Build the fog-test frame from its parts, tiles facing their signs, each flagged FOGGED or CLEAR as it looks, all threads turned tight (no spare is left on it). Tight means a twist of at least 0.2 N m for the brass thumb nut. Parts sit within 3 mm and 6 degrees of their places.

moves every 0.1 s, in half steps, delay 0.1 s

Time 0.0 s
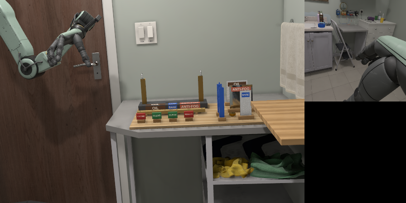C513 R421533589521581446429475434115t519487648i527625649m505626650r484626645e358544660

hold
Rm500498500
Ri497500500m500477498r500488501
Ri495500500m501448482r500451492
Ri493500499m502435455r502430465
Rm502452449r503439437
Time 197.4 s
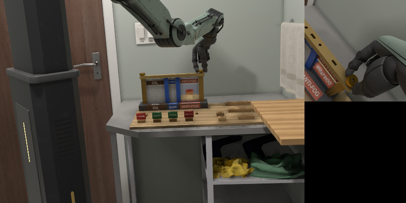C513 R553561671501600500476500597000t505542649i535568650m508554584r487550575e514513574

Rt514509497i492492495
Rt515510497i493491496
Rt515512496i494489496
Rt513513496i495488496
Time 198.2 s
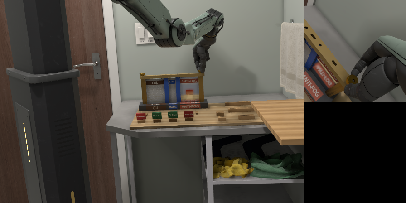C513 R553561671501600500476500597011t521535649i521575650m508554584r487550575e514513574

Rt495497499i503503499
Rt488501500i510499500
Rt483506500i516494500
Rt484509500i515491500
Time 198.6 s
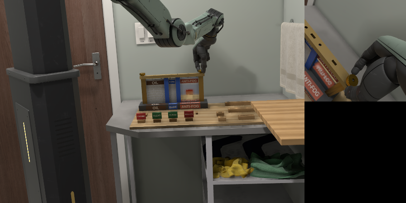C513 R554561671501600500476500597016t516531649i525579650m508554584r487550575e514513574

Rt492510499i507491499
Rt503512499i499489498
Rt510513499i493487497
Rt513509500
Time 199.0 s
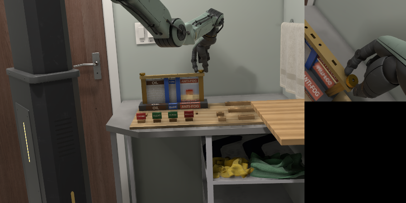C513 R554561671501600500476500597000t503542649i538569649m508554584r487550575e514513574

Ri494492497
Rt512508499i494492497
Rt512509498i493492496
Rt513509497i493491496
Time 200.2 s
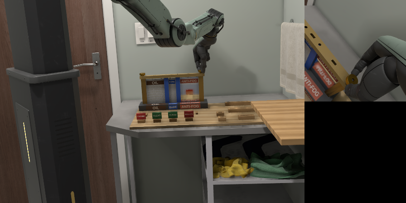C513 R554561671501600500476500597012t521534649i521576650m508554584r487550575e514513574

Rt491499500i508502500
Rt484504500i514496500
Rt483509500i516492500
Rt488510499i510491499
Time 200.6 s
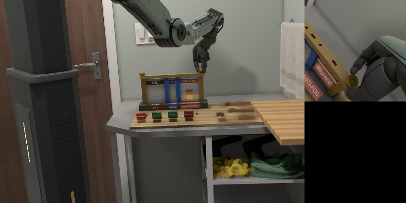C513 R553561671501600500476500597015t513532649i529579650m508554584r487550575e514513574

Rt499511499i502490498
Rt508512499i495488497
Rt511513499i492487496
Rt512507500i495492498
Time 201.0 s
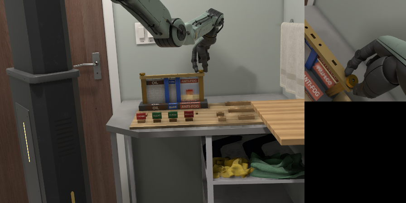C513 R554561671501600500476500597000t504543648i537567649m508554584r487550575e514513574

Rt512507499i495492497
Rt513507499i495492497
Rt513508498i493492496
Rt514509497i493492496
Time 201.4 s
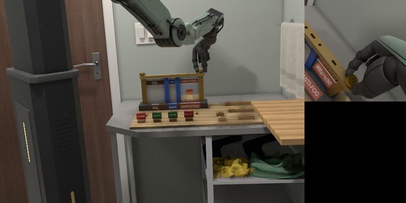C513 R554561671501600500476500597001t507541649i534569650m508554584r487550575e514513574

Rt514510496i492491495
Rt514512496i493490496
Rt513513496
Rt511515496
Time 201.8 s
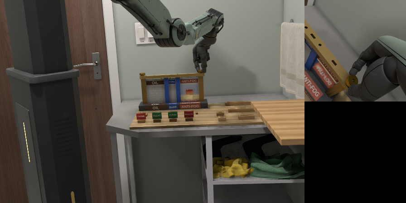C513 R553561671501600500476500597009t514536649i525574650m508554584r487550575e514513574

Rt504499499i498502500
Rt502496500i498505500
Rt501495500i499505500
Rt495497500i505503500
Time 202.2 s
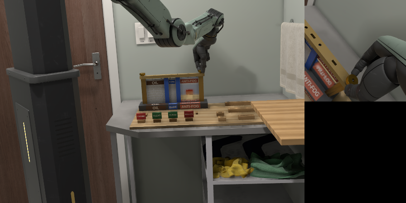C513 R553561671501600500476500597012t521534649i521577650m508554584r487550575e514513574

Rt487502500i512499500
Rt482507500i516493500
Rt485509500i514491500
R500500500t494510499i505490499
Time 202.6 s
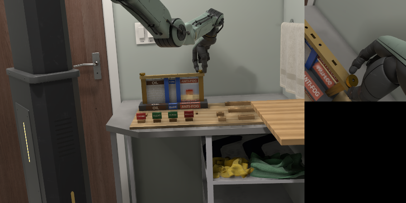C513 R553561671501600500476500597013t509533649i532578650m508554584r487550575e514513574

Rt505512499i497489498
Rt511514498i493486496
Rt513509500i494491497
hold
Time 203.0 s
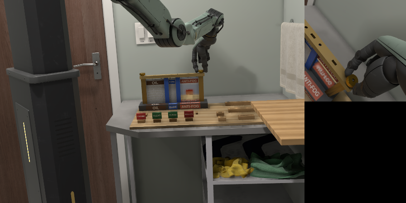C513 R554561671501600500476500597000t504543649i536567650m508554584r487550575e514513574

Rt512507499i493492497
Rt513508498i493492496
Rt514508497i493492496
Rt515510496i493491495
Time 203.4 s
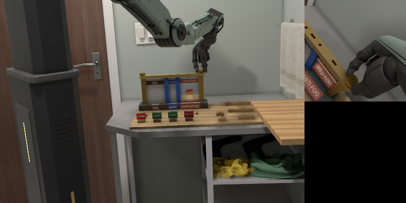C513 R553561671501600500476500597003t507540649i532570650m508554584r487550575e514513574

Rt515512496i494490495
Rt514513496i494489496
Rt512514496
Rt506500500i497501500
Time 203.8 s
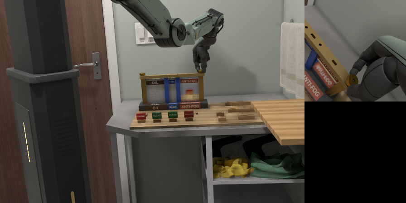C513 R553561671501600500476500597009t516536649i524574650m508554584r487550575e514513574

Rt503497500i499503500
Rt501495500i499505500
Rt496497500i502503500
Rt489500500i509500500
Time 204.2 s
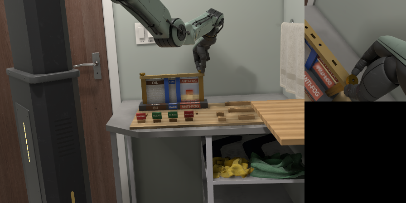C513 R553561671501600500476500597014t522533649i521578650m508554584r487550575e514513574

Rt483505500i515495500
Rt484509500i516492500
Rt491510499i509491499
Rt501511499i500490498
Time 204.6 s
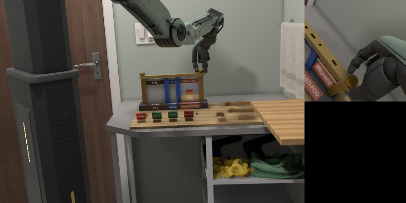C513 R553561671501600500476500597010t506535649i535575650m508554584r487550575e514513574

Rt509513499i494487497
Rt511513498i493487496
Rt512508499i494491497
Rt512508499i494492497
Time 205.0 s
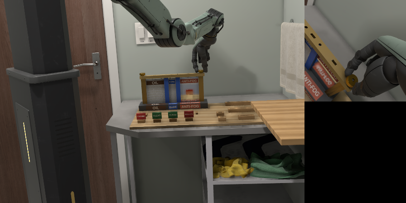C513 R554561671501600500476500597000t505542649i536567650m508554584r487550575e514513574

Rt513508498i493492496
Rt514509498i493492496
Rt515510497i493491496
Rt514512496i493490496
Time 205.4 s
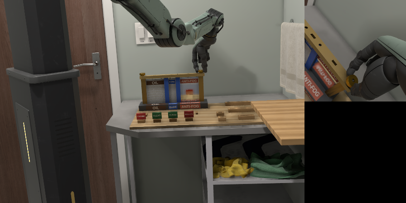C513 R553561671501600500476500597005t508538649i532571650m508554584r487550575e514513574

Rt513513496i494489496
Ri496488496
Rt508515495i498487496
Rt503498499i498503500
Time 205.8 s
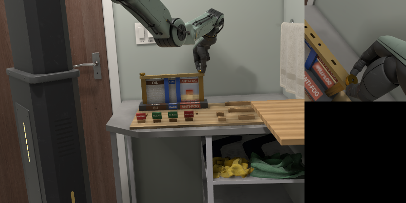C513 R554561671501600500476500597009t520536649i522574650m508554584r487550575e514513574

Rt501495499i498506500
Rt499495500i500505500
Rt492498500i506503500
Rt485503500i513497500
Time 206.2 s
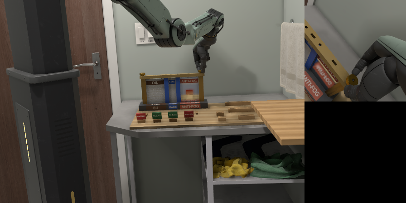C513 R553561671501600500476500597016t521532648i520579650m508554584r487550575e514513574

Rt483508500i517493500
Rt487510500i512491500
Rt497510500i504490499
Rt506512499i496488497
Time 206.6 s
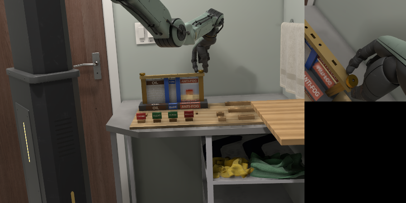C513 R553561671501600500476500597008t503537649i538574650m508554584r487550575e514513574

Rt511513499i492486496
Rt512508499i494491497
Rt512507499i495492497
Rt513507499i495493497
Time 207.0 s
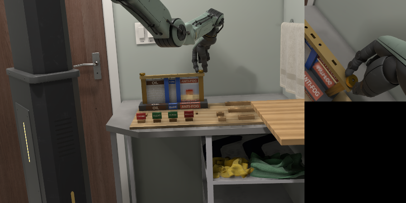C513 R553561671501600500476500597000t505543649i535567650m508554584r487550575e514513574

Rt513508498i494493496
Rt514509497i493492496
Rt514510497i492491496
Rt514511496i493490496
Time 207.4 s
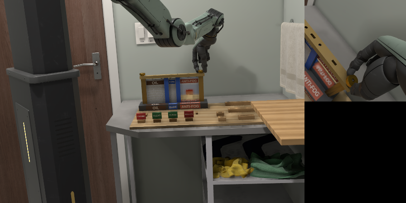C513 R554561671501600500476500597004t509539649i531571650m508554584r487550575e514513574

Rt513513496i494489496
Rt512514496
Rt506499500i498502500
Rt504496500i499505500
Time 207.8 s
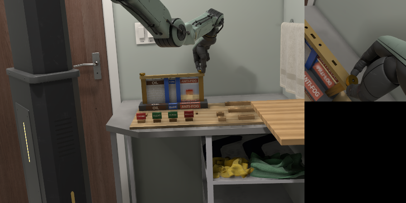C513 R553561671501600500476500597009t518535649i521574650m508554584r487550575e514513574

Rt502496500i499506500
Rt496497500i503504500
Rt488501500i510500500
Rt483506500i516494500
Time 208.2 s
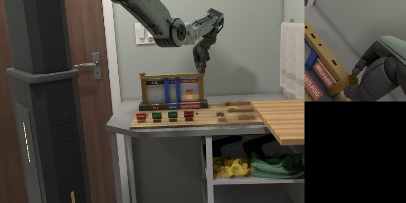C513 R553561671501600500476500597016t521532649i521580650m508554584r487550575e514513574

Rt484509500i515491500
Rt492510499i507491499
Rt503512499i499489498
Rt510513498i493487496
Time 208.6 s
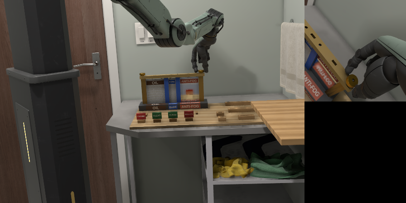C513 R553561671501600500476500597005t502539649i539572650m508554584r487550575e514513574

Rt513508499
hold
Rt512507499i494492497
Rt512507499i493492497
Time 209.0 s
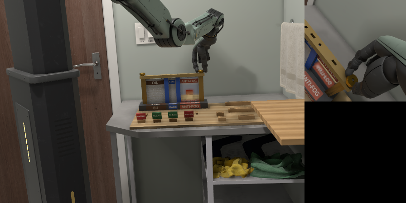C513 R554561671501600500476500597000t506543648i535568649m508554584r487550575e514513574

Rt514508498i493492496
Rt515509497i493492496
Rt516510497i493491496
Rt516511496i494490496
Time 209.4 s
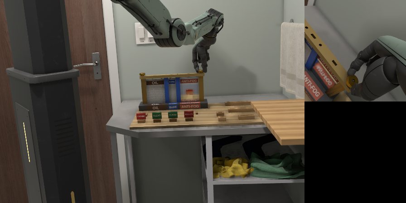C513 R553561671501600500476500597004t508539648i530571650m508554584r487550575e514513574

Rt515513496i496489496
Rt510513496
Rt508508498i499494498
Rt508499500i499502500
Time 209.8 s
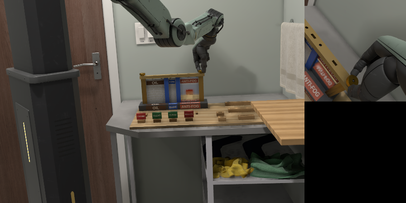C513 R553561671501600500475500597009t514536648i522573650m508554584r487550575e514513574

Rt508495500i498507500
Rt506496500
Rt501497500
R500502500i501501500
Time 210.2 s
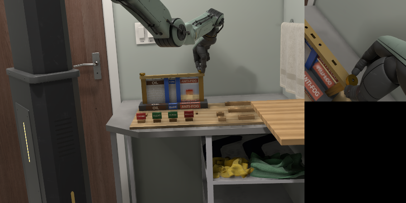C513 R554561671501600500476500597016t521532648i520579650m508554584r487550575e514513574

Rt498500500
Rt500501500i499500500
Rt499501500i499501500m500499504r500499502
Rm500499505r500498505
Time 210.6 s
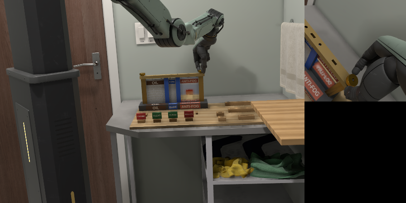C513 R554561671501600500476500597017t520531648i521580650m508554584r487550575e514513574

hold
R500492500
R500482500
R500476500
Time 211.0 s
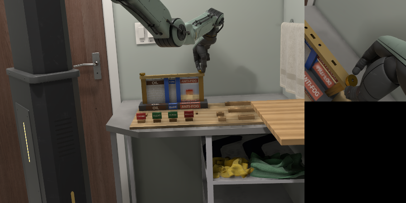C513 R554560671501600500476500597017t520531648i520581650m508552589r487548580e514513574

R500476500
R500484500
hold
hold
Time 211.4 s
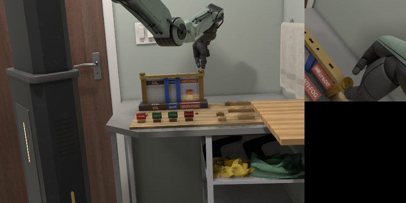C513 R554556671501600500476500597017t520531648i520581650m508552589r487548580e514512575

hold
Rt500498501i500503501m500500502
Rt499488502i500510502m499501514
Rt499473503i502526503m498519543
Rt500467500i506534500m498548555
Rt501468497i507526498m500568543
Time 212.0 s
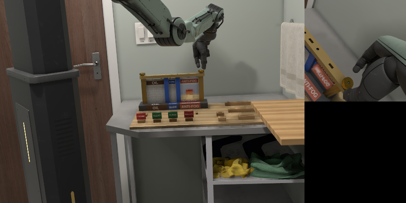C513 R554556671501600500476500597035t519520651i520593652m507554607r487548580e514512575

Rt501480496i507518497m502555519
Ri505510498m502527504
Ri503505499m501511500
Ri502502499
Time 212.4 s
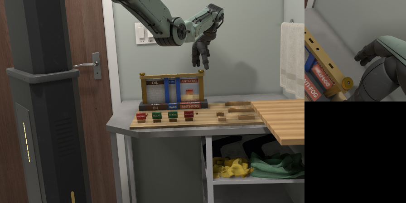C513 R554556671501600500476500597115t520488648i529624650m508621651r487548580e514512575

Rt500504501i501500500m500501499
R501504498502502501500t500509501i501497500m500496499
R499510498504504501500t500511501i500495500m500492500
R499514498506506502500t500512500i500493499m500490500
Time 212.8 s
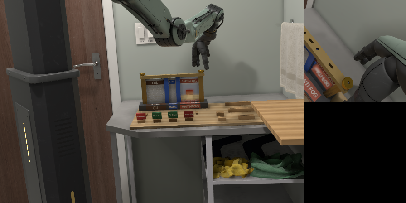C513 R554556671501600501476500597112t520491648i531621650m508623650r487548580e514512574

R501514498506506502500t500511500i500494498m500489500
R501516498503506503500t500511500m500489500
R501514498503506503500t500511500i500496499m500489500
R501510498504504501500t500511500i500494500m500489500
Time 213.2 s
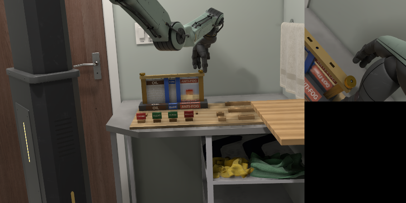C513 R553559671499600504481496598086t520506649i530611650m508611650r487548580e513516572

Rt500511500i500491500m500489500
Rt500510500i500489500m500489500
Rt500509500i500489500m500489500
Rt500508500i500489500m500489500
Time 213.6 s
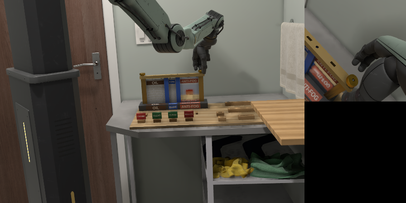C513 R553561670499600506483494598061t520519649i530602650m508597650r487548580e512517571

Rt500506500i500489500m500495500
Rt500501500i500489500m500495500
Rt500502500i500495500
Rt500499500i500501500m500499500
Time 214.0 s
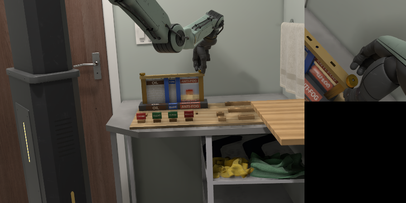C513 R553561670499600506483494598042t520527649i530588650m508587650r487548580e512517571

Rt500504499i500499499m500498499r500500499
Rt500501500i500498500m500499500r500500499
Rt500503500i500498500m500498500
Rt500506499i500497500m500497499r500500498
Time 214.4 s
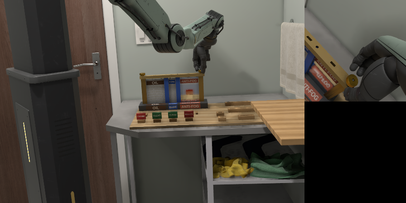C513 R553561670499600506483494598037t520528649i530585650m508584650r487548579e512517571

Rt499500500i500499500m501500500r500500501
hold
Rt500496501m500502501
Rt500499500m500500501
Rt500504500i500497500m500496500
Rt500505500i500496500m500495500
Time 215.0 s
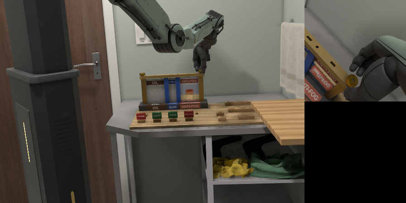C513 R553561670499600506483494598037t519528649i530584650m508584650r487548580e512517571

R500502500m500494499
Rt500504500i500496500m500495500
Rt500504500i500496500m500495500
Rt500504500i500496500m500495500
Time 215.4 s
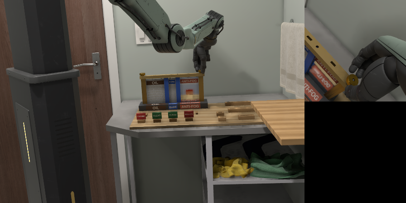C513 R553561670499600506483494598026t520533649i530580650m508578650r487548580e512517571

Rt500499500i500496500m500495500
Ri500496500m500499500
Ri500496501
Ri500496500
